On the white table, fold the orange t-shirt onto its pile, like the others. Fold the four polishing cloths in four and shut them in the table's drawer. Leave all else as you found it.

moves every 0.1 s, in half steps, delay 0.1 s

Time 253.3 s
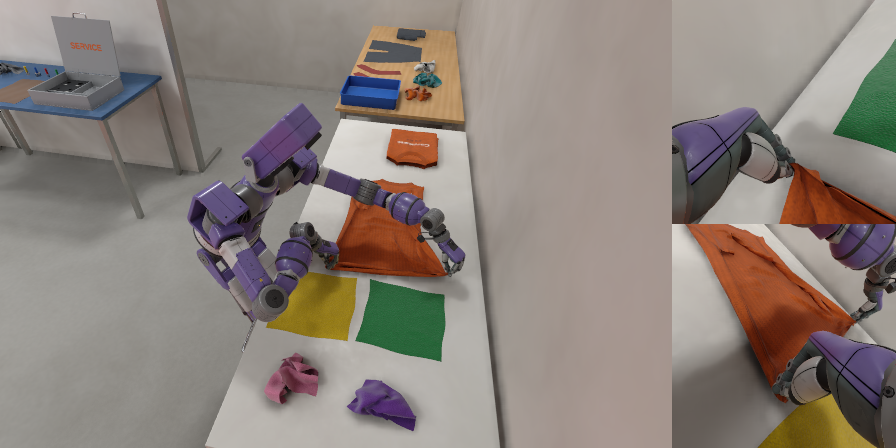C542 R492786512495600499594505533000t513549622i522546624m501550627r487547622e451747432 L610784499507600494424509565000t514458624i522448626m505455625r487453622e533738567

Le511468513
Le510468509
Le511466507
Le510468505
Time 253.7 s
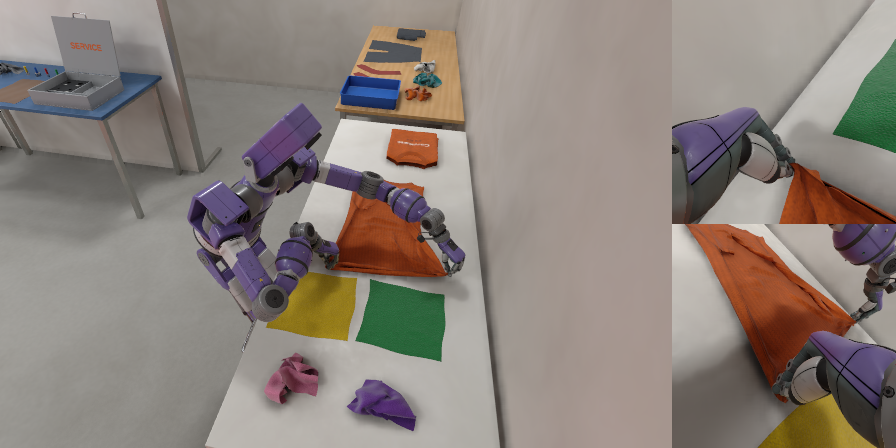C542 R492786512495600499594505533000t513549622i522546624m501550627r487547622e451747432 L610784499507600494424509565000t514458624i522448626m505455625r487453622e535731569

L500500500e510468503
Le508474499
hold
hold
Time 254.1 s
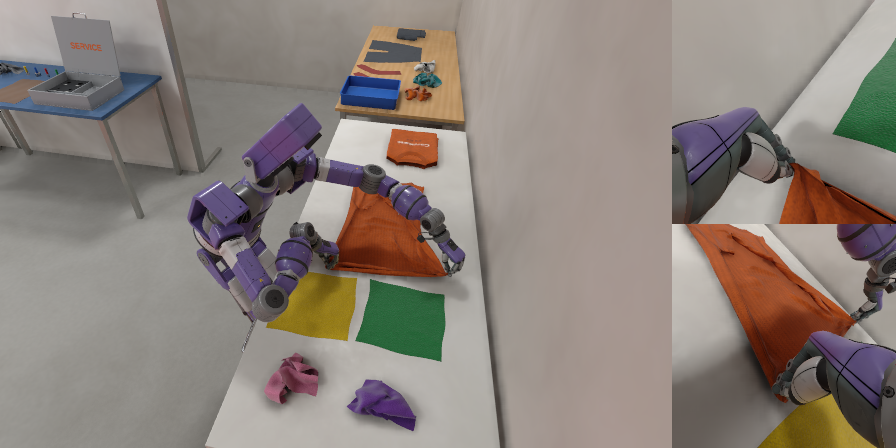C542 R492786512495600499594505533000t513549622i522546624m501550627r487547622e451747432 L610784499507600494424509565000t514458624i522448626m505455625r487453622e536726569

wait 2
L495492498
L490484495
L485472493499500498500
L478468491497500497500
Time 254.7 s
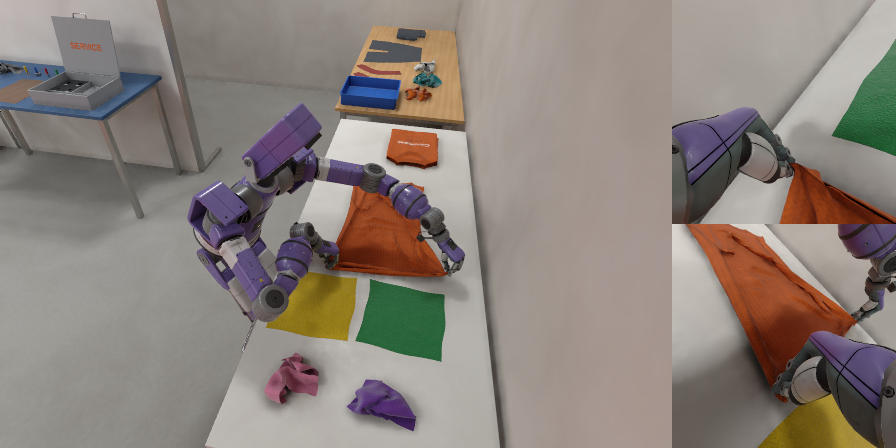C542 R492786512495600499594505533000t513549622i522546624m501550627r487547622e451747432 L609782499507600494424509565000t514458624i522448626m505455625r487453622e536725571

L471464490497500497500
L464462490497500497500
L460466491497500497500
L457472492497500497500
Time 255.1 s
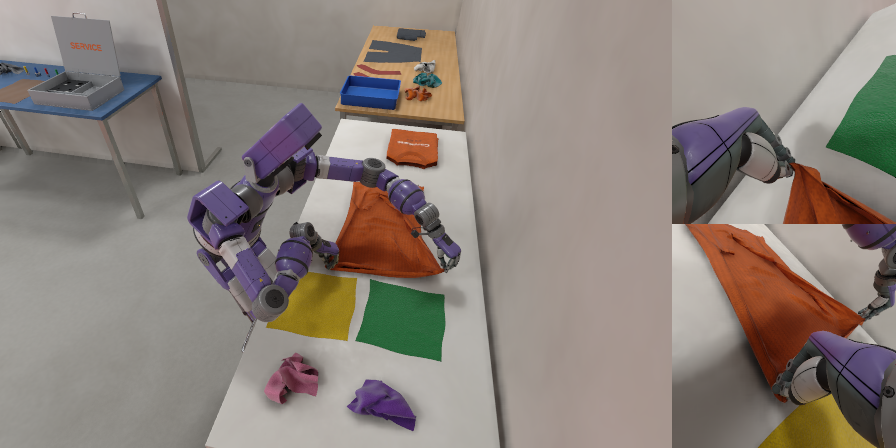C542 R492786512495600499594505533000t513549622i522546624m501550627r487547622e451747432 L603774497510599492425513564000t514458624i522448626m505455625r487453622e536722578

L452476492496502495500e497486531
L447476494496502495500
L444478497497500497500
L444484499497500497500
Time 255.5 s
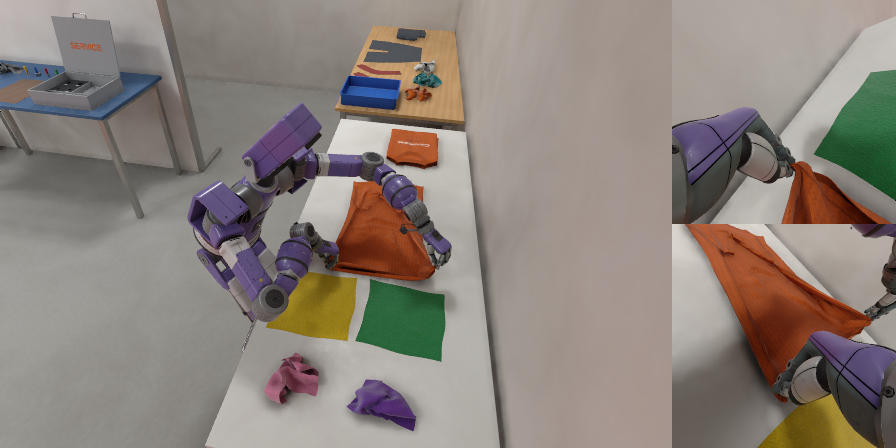C542 R492786512495600499594505533000t513549622i522546624m501550627r487547622e451747432 L592768495514598489426518565000t514458624i522448626m505455625r487453622e535720585

L444492499494500496500
L445500501494502496500
L446512503494504496500
L446522505495504493500
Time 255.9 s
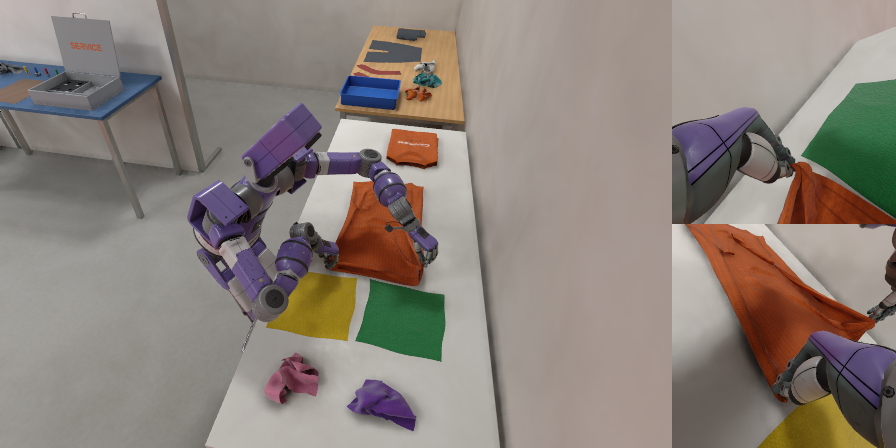C542 R492786512495600499594505533000t513549622i522546624m501550627r487547622e451747431 L580767495517597485427523564000t514458624i522448626m505455625r487453622e533721592

L448530504495504493500
L453532505494504496500
L456536503494504496500
L463538503494504496500
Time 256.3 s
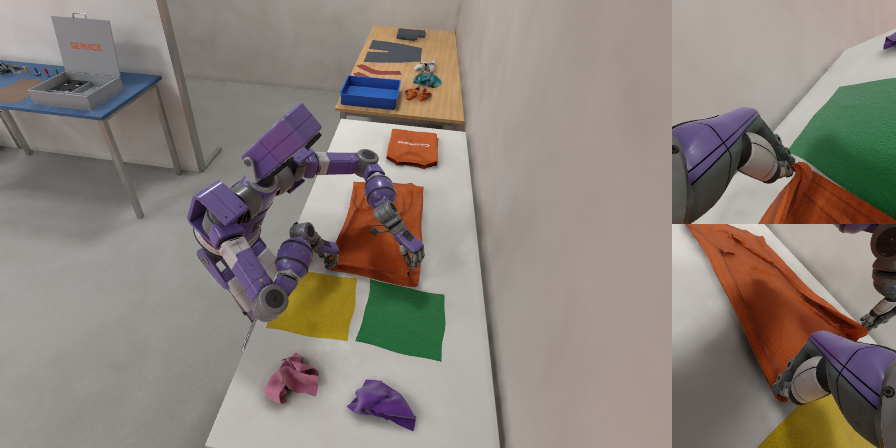C542 R492786512495600499594505533000t513549622i522546624m501550627r487547622e451747431 L570773496521596481430529565000t514458624i522448626m505455625r487453622e530726596

L469538503496504495500e492516512
L475536503497504497500
L481532501497504499500
L490524502497502499500
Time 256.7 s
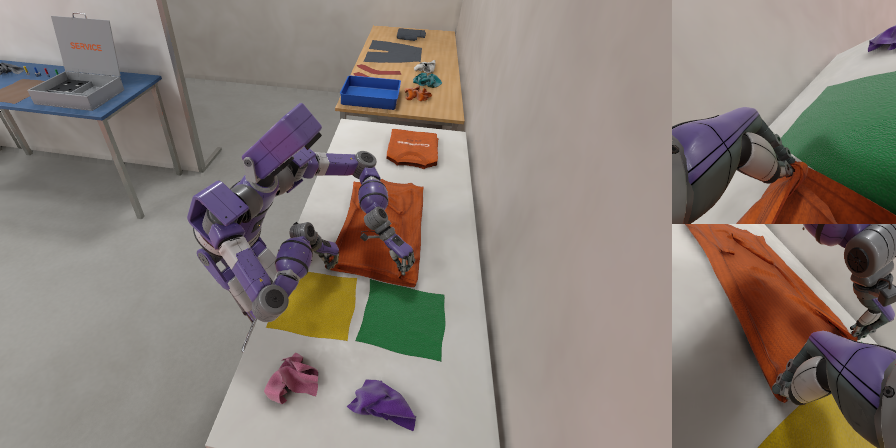C542 R492786512495600499594505533000t513549622i522546624m501550627r487547622e451747432 L563781497523595477433533566000t514458624i522448626m505455625r487453622e528730598

L496512500
hold
L500500500
hold
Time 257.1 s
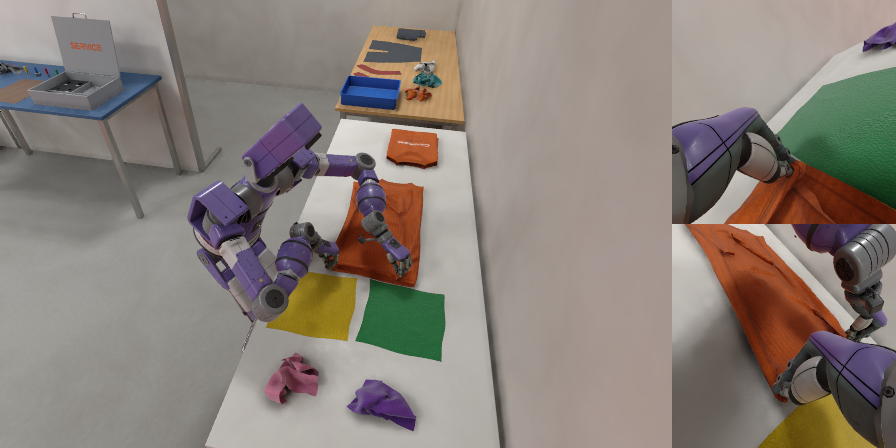C542 R492786512495600499594505533000t513549622i522546624m501550627r487547622e451747432 L563783497524594476433534566000t514458624i522448626m505455625r487453622e528731598

hold
L498504501m501509494
L498510501499500498500t504476488i498514494m500500498r500494501
L498512501t502501498i499497499m500488501r499486501
L498510501t502518500i499485500m499480501r500479500
Lt502522501i499482499m499480501r500485500
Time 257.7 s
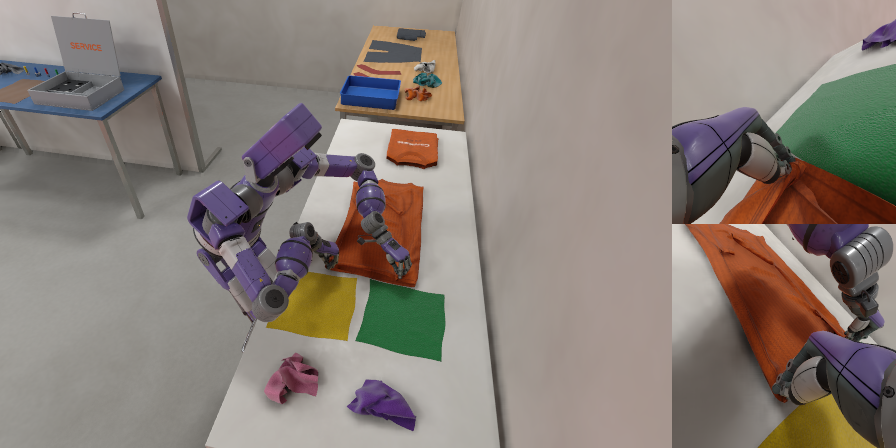C542 R492786512495600499594505533000t513549622i522546624m501550627r487547622e451747432 L562785497524594476433534566000t513457623i522446626m504449625r487444622e528732599

Lt502522501i499482499m500484500r501492499
Lt500509500i500492499r501495499
Lt500501500i500498500m501497500
Lr500497500
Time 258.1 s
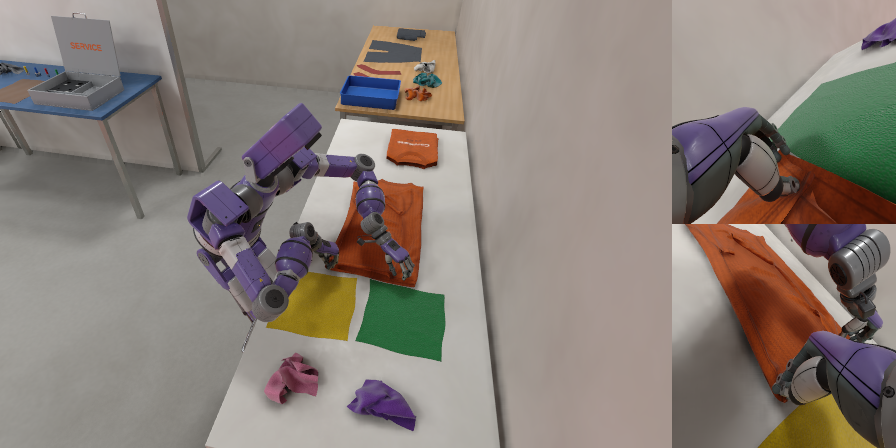C542 R492786512495600499594505533000t513549622i522546624m501550627r487547622e451747432 L562786497524594476433534566035t515479624i521428625m504430625r487431621e528732599

Li500501500
Li500501500
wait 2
L494486502503498501500t500498500m500501500r500504500
L491472505503496503500t500493499i500503499m500502499r500506500
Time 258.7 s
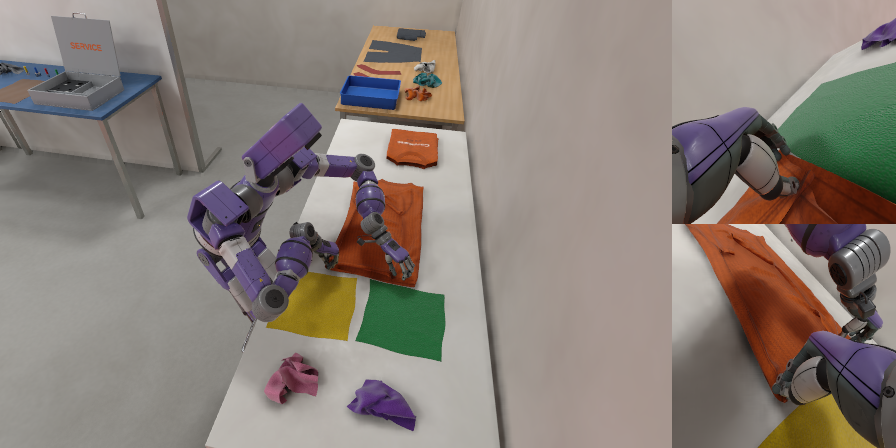C542 R492786512495600499594505533000t513549622i522546624m501550627r487547622e451747432 L562785497524594477433534566032t515477624i521430625m504430625r487430622e528732599

L487458511504496505500t500498500i500501500m500501500r500503500
L484450521507494506500t500501500r500498500
L483450540507490508500r500496500
L483456557507488506500
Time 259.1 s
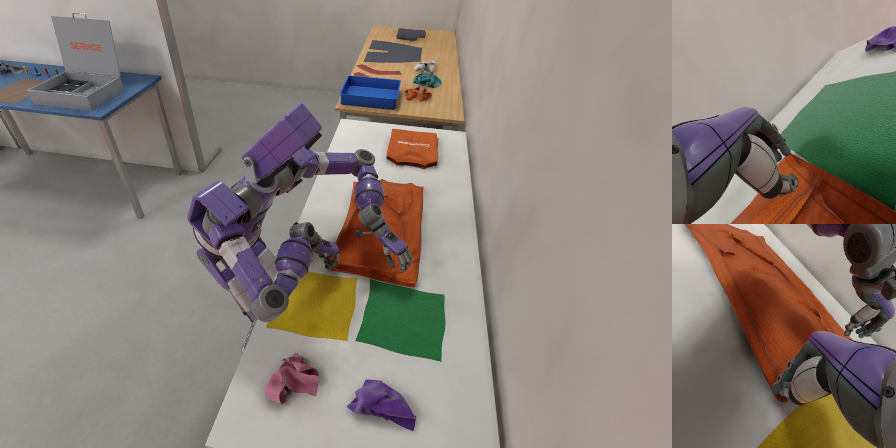C542 R492786512495600499594505533000t513549622i522546624m501550627r487547622e451747432 L558775502521596481428528564029t515475624i521431625m504431625r487431622e527726602

L488460577507488506500
L490468589505488509500
L491480593505488507500
L491490591505488507500
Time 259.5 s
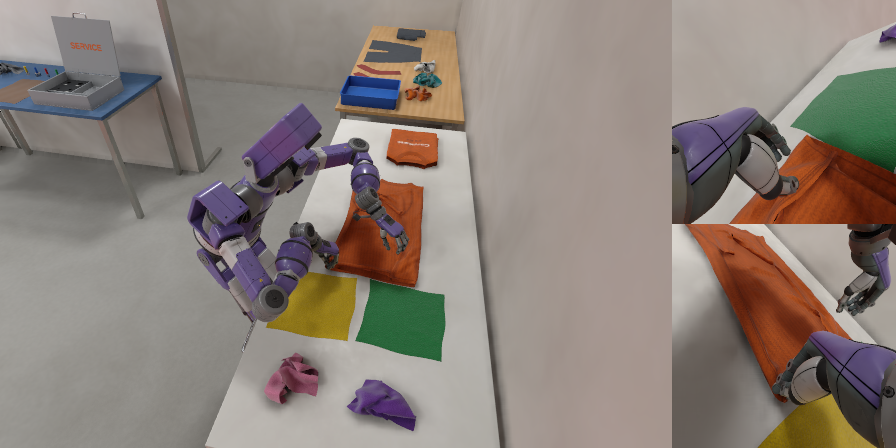C542 R492786512495600499594505533000t513549622i522546624m501550627r487547622e451747431 L556768520518597487422522558030t515476624i521431625m504431625r487430622e520719616

L489496587505486507500
L491498584504486505500
L491500586504486505500
L492502588502486506500
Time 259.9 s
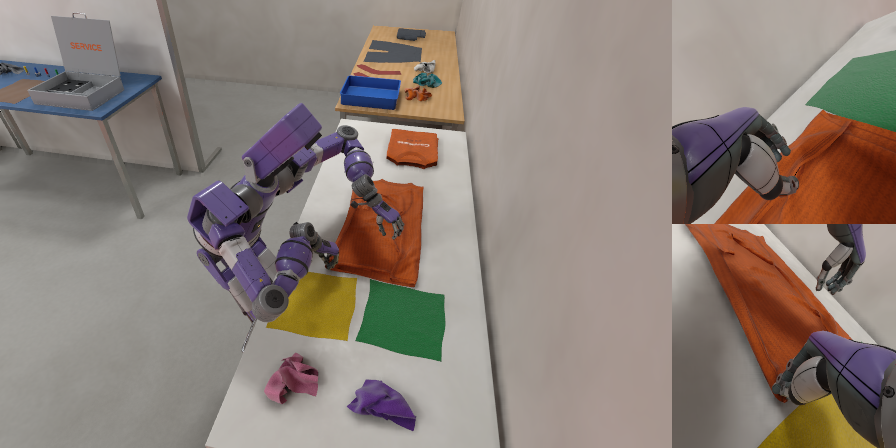C542 R492786512495600499594505533000t513549622i522546624m501550627r487547622e451747431 L554768539515598491415518550030t515476624i521431625m504431625r487430622e508712628

L490502589502486506500e431468549
L490500589502486506500
L492498588502486506500
L492500588502486506500
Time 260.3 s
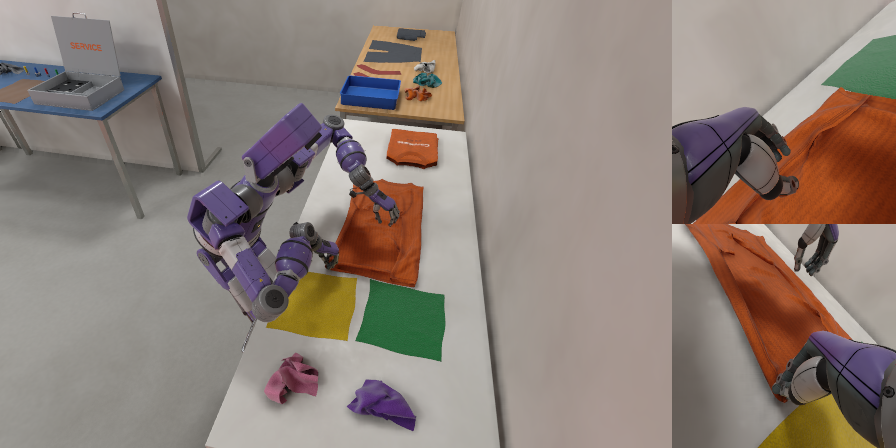C542 R492786512495600499594505533000t513549622i522546624m501550627r487547622e451747431 L552768558512599494410514541030t515476624i521431625m504431625r487430622e492705638

L492500588504486505500
L493500590504484505500
L494500588501486504500
L494502588501486504500e439470508
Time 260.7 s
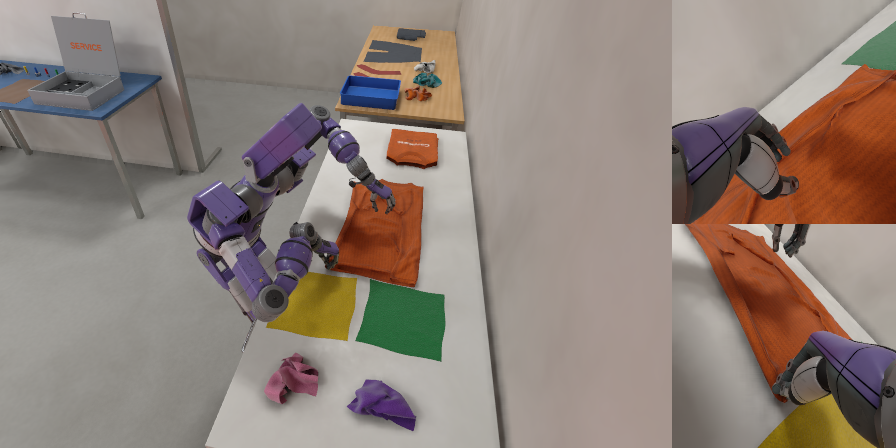C542 R492786512495600499594505533000t513549622i522546624m501550627r487547622e451747431 L550768577510599496406510532030t515476624i521431625m504431625r487430622e477697642

L492500588502486506500e444472504
L492500588502486506500
L491500586504486505500
L492502584502486506500
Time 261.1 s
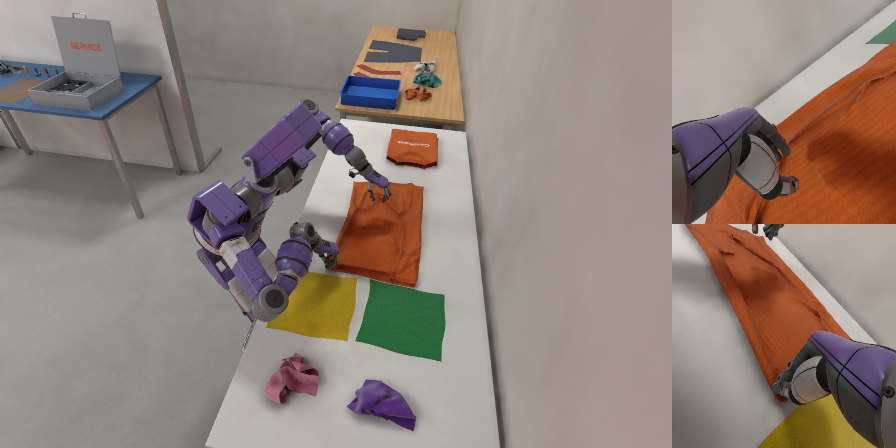C542 R492786512495600499594505533000t513549622i522546624m501550627r487547622e451747432 L548768596506600499403506522030t515476624i521431625m504431625r487430622e466690642

L492506584501486504500
L492514584501484504500
L490524583501484504500e486488497
L491530580501486504500e495494498
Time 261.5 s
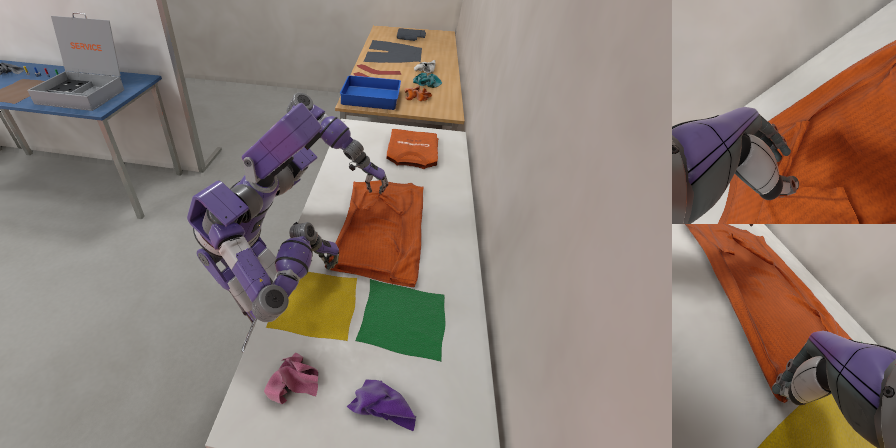C542 R492786512495600499594505533000t513549622i522546624m501550627r487547622e451747432 L546771614503600500401503511030t515476624i521431625m504431625r487430622e461685641

L493532573500488504500e501494497
L494530564501490504500e508500499
L495522549501492504500e506500500
L497514531501494502500e506498500
